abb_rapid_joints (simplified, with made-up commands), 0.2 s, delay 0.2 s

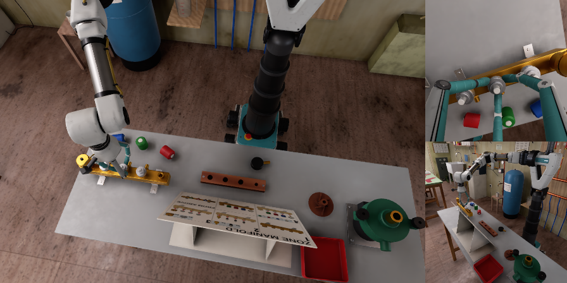R joints 90 64 -113 90 90 -67 165, 560 -481 91, 0 0 -100, -75 -66 -1, 26, tips 0 -19 198, 20 7 199, -14 12 199. Torso joints 466. Base. Camera 825 -108 947, -44 -9 -89, -18 98 -2
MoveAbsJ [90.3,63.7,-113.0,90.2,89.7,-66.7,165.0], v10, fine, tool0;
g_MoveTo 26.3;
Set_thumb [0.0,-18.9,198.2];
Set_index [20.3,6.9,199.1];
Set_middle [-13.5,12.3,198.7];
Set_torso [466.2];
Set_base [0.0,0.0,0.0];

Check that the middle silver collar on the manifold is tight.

MoveAbsJ [90.2,63.8,-112.8,90.1,89.9,-66.8,162.7], v10, fine, tool0;
g_MoveTo 11.6;
Set_thumb [1.0,4.1,189.2];
Set_index [-20.5,2.7,183.1];
Set_middle [9.3,-17.8,184.2];
Set_base [0.1,0.0,0.0];
